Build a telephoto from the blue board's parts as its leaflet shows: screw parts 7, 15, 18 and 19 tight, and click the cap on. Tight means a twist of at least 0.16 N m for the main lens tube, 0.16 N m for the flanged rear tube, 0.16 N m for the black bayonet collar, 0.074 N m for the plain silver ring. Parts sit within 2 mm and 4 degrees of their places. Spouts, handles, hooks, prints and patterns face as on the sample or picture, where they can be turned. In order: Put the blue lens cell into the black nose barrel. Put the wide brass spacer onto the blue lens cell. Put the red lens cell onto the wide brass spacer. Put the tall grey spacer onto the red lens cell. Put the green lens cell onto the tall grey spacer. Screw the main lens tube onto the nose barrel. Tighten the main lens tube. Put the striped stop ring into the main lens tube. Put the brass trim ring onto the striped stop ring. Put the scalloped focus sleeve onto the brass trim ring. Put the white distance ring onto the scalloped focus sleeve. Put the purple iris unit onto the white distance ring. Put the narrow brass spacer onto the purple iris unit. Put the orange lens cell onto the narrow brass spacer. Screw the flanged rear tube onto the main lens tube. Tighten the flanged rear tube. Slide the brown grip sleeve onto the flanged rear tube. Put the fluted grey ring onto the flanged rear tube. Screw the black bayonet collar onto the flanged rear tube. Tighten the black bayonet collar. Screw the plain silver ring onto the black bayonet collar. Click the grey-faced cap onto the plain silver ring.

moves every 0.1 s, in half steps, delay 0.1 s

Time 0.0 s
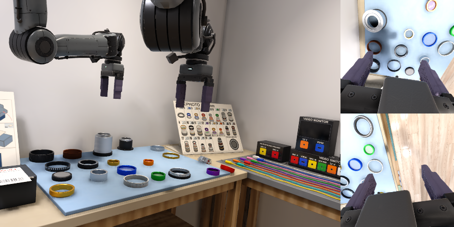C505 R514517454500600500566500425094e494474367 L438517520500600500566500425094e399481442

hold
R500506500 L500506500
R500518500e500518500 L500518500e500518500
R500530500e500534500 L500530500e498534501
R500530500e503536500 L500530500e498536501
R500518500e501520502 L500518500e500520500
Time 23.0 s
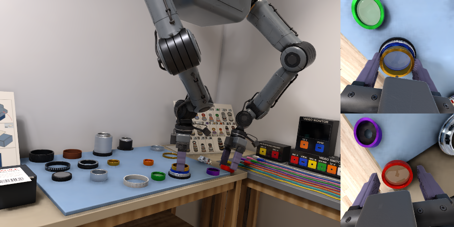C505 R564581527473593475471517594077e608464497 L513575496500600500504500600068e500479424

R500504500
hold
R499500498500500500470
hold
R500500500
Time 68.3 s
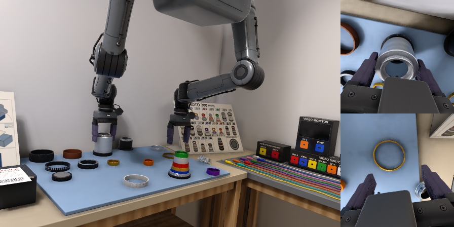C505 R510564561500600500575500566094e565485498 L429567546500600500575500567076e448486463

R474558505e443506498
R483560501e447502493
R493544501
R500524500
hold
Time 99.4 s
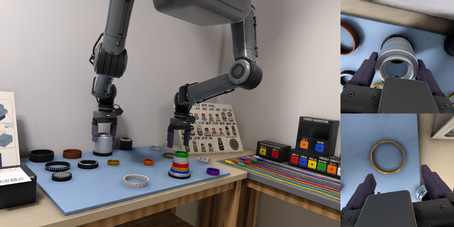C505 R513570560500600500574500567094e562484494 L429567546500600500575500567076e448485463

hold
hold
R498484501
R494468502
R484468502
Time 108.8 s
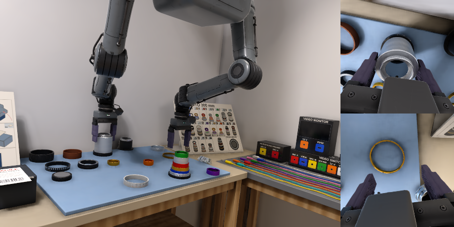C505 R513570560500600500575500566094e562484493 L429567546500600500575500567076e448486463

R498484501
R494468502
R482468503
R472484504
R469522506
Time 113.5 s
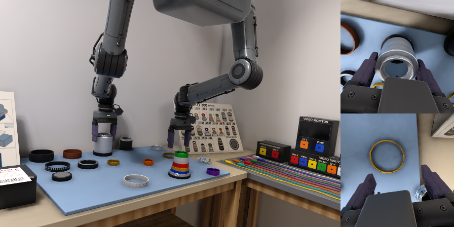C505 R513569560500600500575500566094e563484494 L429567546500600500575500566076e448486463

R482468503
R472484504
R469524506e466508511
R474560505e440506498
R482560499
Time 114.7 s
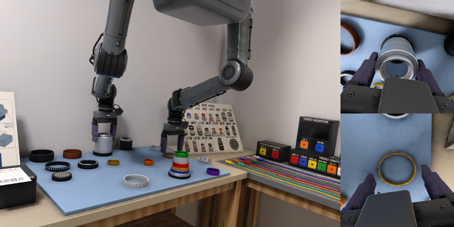C505 R505577561500600500575500566094e555486497 L429567546500600500575500567076e448485463

R514480499
R526470498
R535464496500498500500
R529478495
R516496498
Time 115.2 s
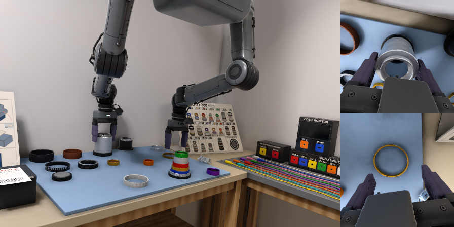C505 R512570561500600500574500567094e562484494 L429567546500600500575500567076e448485463

R504502499
hold
hold
R497484500
R493468501
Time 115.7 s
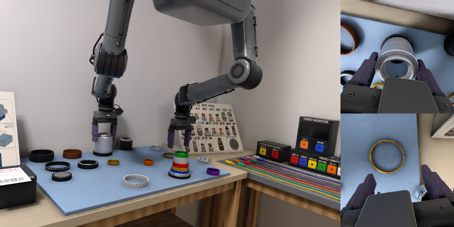C505 R513568560500600500574500567094e563484494 L429567546500600500575500566076e448486463

R484468502
R474484505
R468524507
R472558506
R482560499
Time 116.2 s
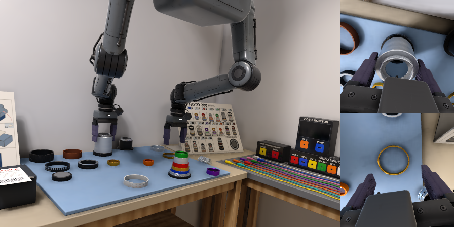C505 R506571562500600500574500567094e559486498 L429567546500600500575500566076e448486463

R493544501
R500524500
R500506500
hold
hold
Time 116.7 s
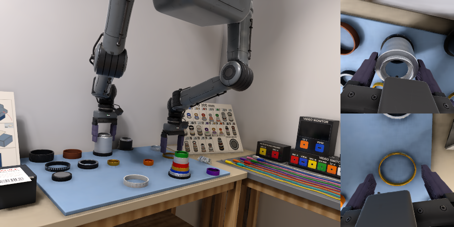C505 R505577562500600500574500567094e556486498 L429567546500600500575500566076e448485463

R507490499
R516480498
R528470496
R532464496
R528478496
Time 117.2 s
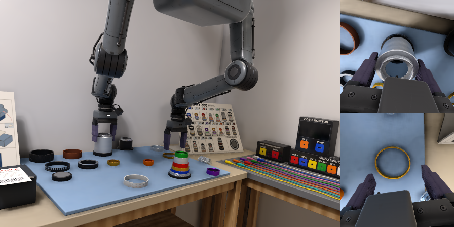C505 R511570561500600500575500567094e561484495 L429567546500600500575500567076e448485463

R516496498
R507502499
hold
hold
hold
R497484500
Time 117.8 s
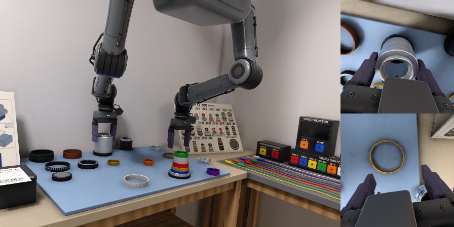C505 R513570560500600500574500567094e562484494 L429567546500600500575500566076e448485463

R493468501
R482468503
R472484504
R469522506
R474558505
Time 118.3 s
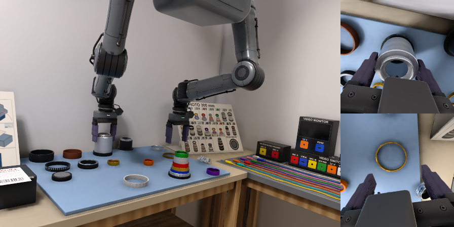C505 R508565561500600500574500567094e563485499 L429567546500600500575500567076e448485463

R483562501
R492544499e462500494
R498522501
R500506500
hold
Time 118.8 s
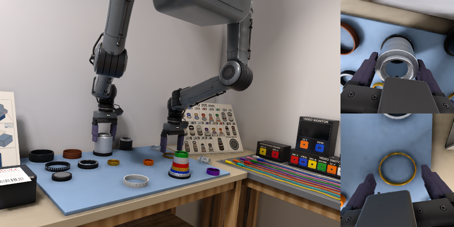C505 R505577562500600500574500567094e555486498 L429567546500600500575500567076e448485463

hold
R507490499
R516480498
R528470496
R532464496
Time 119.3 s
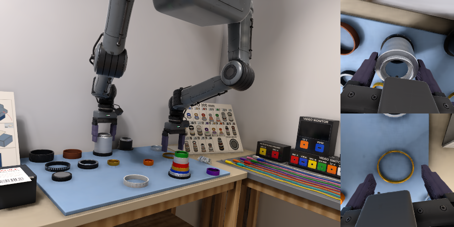C505 R508574561500600500574500567094e559485496 L429567546500600500575500566076e448485463

R528478496
R516496498
hold
R502500499
hold
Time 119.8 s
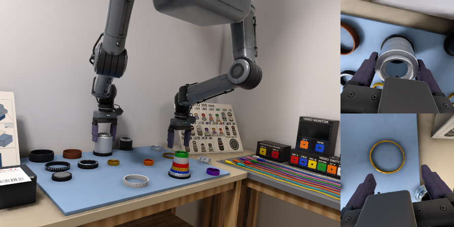C505 R513570560500600500574500567094e562484494 L429567546500600500575500566076e448485463

hold
R497484500
R493468501
R484470502
R474484505
R469522506
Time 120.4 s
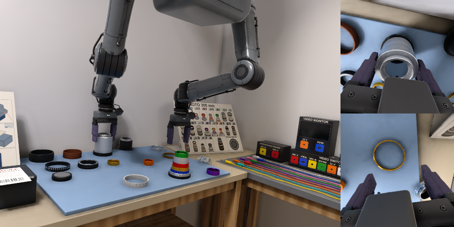C505 R510564561500600500574500567094e565485498 L429567546500600500575500567076e448485463

R474558505
R482562499
R493544501
R500522500
R500506500
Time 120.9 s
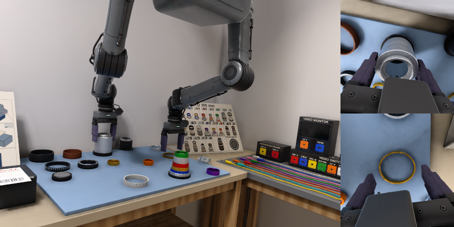C505 R505576562500600500574500567094e555486498 L429567546500600500575500566076e448485463

hold
hold
R509490498
R516480498
R528470496
R532464496
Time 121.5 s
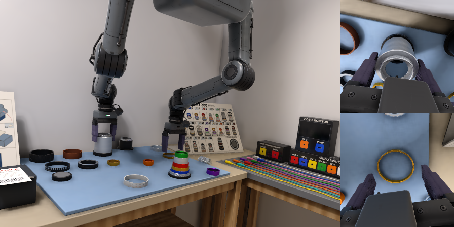C505 R508574561500600500574500567094e559485496 L429567546500600500575500566076e448485463

R528478496
R516496498500502500500
hold
R502502499
hold
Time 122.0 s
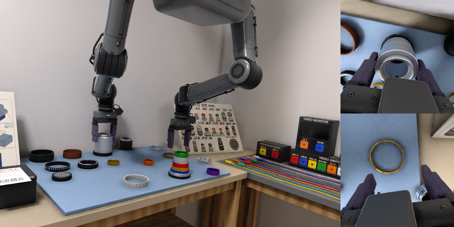C505 R513570560500600500575500566094e562484494 L429567546500600500575500566076e448485463

R500500500
R500496500
R497482500
R494470499
R482470503
R472484506
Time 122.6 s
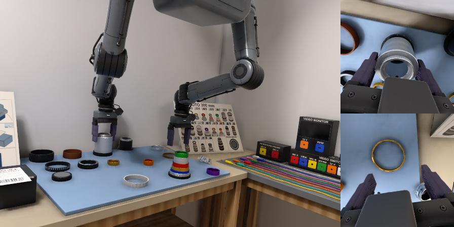C505 R512565560500600500575500566094e565484496 L429567546500600500575500567076e448485463

R468522507
R472560504
R482562499
R493544501
R500522503
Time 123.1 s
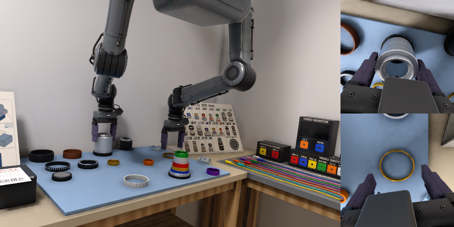C505 R505575561500600500575500566094e556486498 L429567546500600500575500567076e448485463

R500506500
hold
hold
R507490499
R517480499
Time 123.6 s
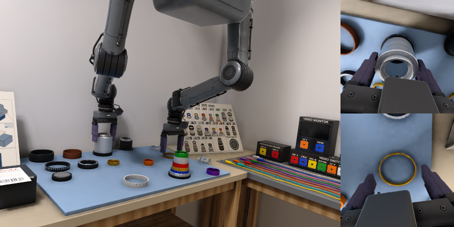C505 R505576561500600500575500566094e556486498 L429567546500600500575500566076e448485463

R529468498
R532464496
R526478495
R516496498
R507502499
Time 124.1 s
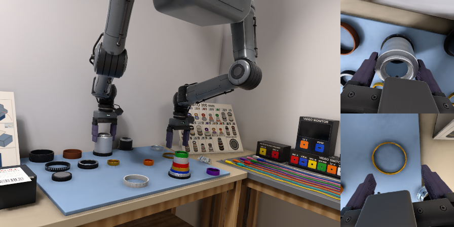C505 R512570561500600500575500566094e562484494 L429567546500600500575500567076e448485463

hold
hold
hold
R497484500
R493468501
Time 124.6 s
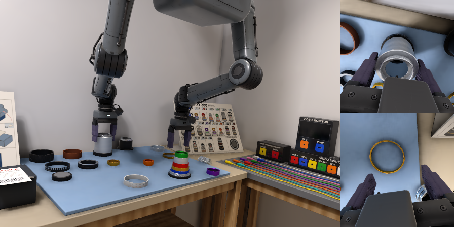C505 R512568560500600500575500566094e563484494 L429567546500600500575500566076e448485463

R484468502
R474484505
R469522506
R474558505e443506498
R483562501
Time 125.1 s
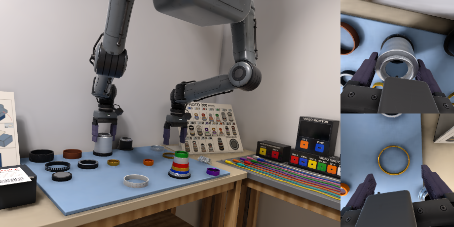C505 R506571562500600500575500566094e559486498 L429567546500600500575500566076e448485463

R492544499
R500522500
hold
R500500500
hold
R500498500 L502498499
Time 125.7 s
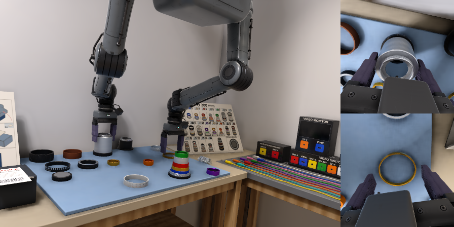C505 R505577561500600500575500566094e555486498 L429567546500600500575500566076e448485463

R498490507 L511494494500492500500
R497480515 L523488487500484500500
R494470528 L543480477500474500500
R493464533 L557472466500466500500
R492478526 L568468460500464500500
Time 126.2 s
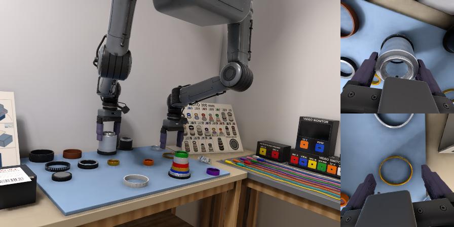C505 R504570567500600500575500566094e557487502 L437563541500600500561500579076e455488455

R495496516 L571468458500462500500
L573468457500462500500
L574470458500464500500
L574470458500464500500
L573470457500464500500
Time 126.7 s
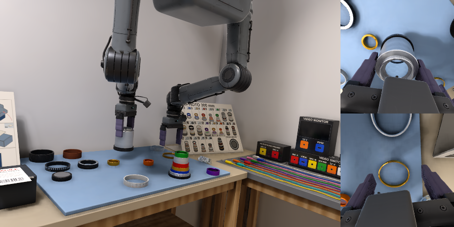C505 R503570569500600500575500566094e556487503 L457554529500600500529500596076e462490438

L573470457500464500500
L574472458499462498500
L574472458499462498500
L574472458498464501500
L573474457500464500500
